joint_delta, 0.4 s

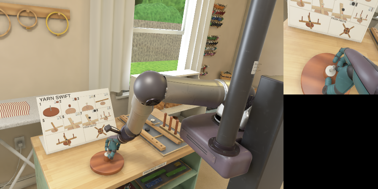R joints -88 83 -41 103 -19 -25 116, 396 380 833, -7 36 -93, 100 -2 -8, 29, tips 17 18 106, 16 79 106, 6 44 75, -10 40 66, -22 39 60. Torso joints 837. Camera -418 611 1479, 85 -40 -35, -40 -91 9

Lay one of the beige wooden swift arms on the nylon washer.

R501498500501499500500495t500502500i500495502m500499500r500500500l501500499
